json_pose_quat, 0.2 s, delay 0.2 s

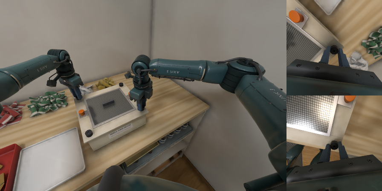R 484 -96 143, 2 0 -100, 73 -69 1, 25. L 638 221 140, 0 1 -100, 65 76 1, 26. Base. Camera 112 -19 533, 74 -17 -65, -22 -98 0
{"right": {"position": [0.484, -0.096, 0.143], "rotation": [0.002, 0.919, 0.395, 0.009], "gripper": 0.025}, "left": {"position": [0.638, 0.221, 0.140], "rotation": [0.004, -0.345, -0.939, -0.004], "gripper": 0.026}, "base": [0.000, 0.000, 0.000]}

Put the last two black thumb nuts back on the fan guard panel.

{"right": {"position": [0.485, -0.094, 0.140], "rotation": [0.002, 0.919, 0.395, 0.001], "gripper": 0.000}, "left": {"position": [0.639, 0.221, 0.139], "rotation": [0.001, -0.344, -0.939, -0.005], "gripper": 0.000}}
